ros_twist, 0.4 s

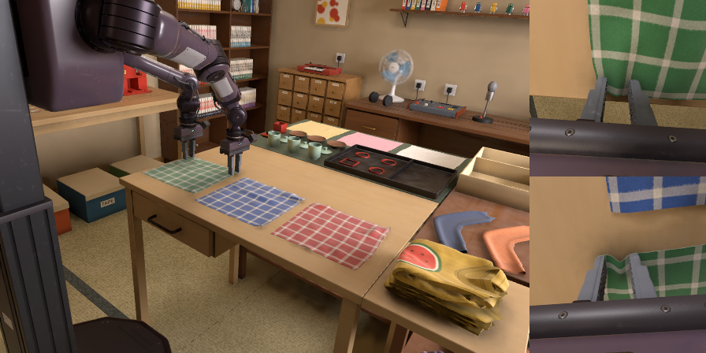R 599 -64 794, 0 0 -100, -100 2 0, 26. L 590 163 794, 0 0 -100, -100 4 0, 24. Base. Camera -415 -887 1332, 76 52 -39, 58 -81 6

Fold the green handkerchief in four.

right_twist: {linear: {x: -0.007, y: 0.000, z: 0.000}, angular: {x: 0.01, y: 0.00, z: 0.00}}
right_gripper: {position: 0.019}
left_twist: {linear: {x: -0.005, y: -0.001, z: -0.002}, angular: {x: -0.01, y: 0.00, z: 0.00}}
left_gripper: {position: 0.018}
cmd_vel: {linear: {x: 0.000, y: 0.000}, angular: {z: 0.000}}
